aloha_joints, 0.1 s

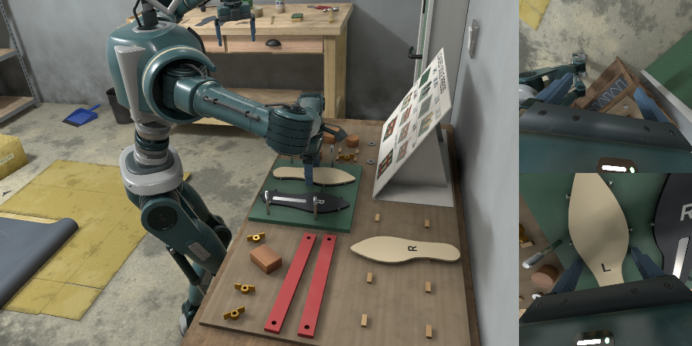R joints 80 63 -99 122 -104 77 97, 367 -252 44, 0 1 -100, -60 -80 -1, 89. L joints 98 73 -70 120 -74 113 133, 347 322 286, 0 1 -100, 99 -12 -1, 110. Torso joints 429. Base. Camera -94 -1243 730, 25 81 -53, 94 -34 -8
[1.710, 1.274, -1.227, 2.086, -1.285, 1.967, 2.325, 1.00, 1.396, 1.102, -1.729, 2.122, -1.809, 1.340, 1.695, 0.81, 0.429, 0.000, 0.000, 0.000]

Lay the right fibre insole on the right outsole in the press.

[1.710, 1.274, -1.227, 2.087, -1.285, 1.967, 2.325, 1.00, 1.410, 1.113, -1.718, 2.132, -1.791, 1.356, 1.688, 0.81, 0.429, 0.000, 0.000, 0.000]
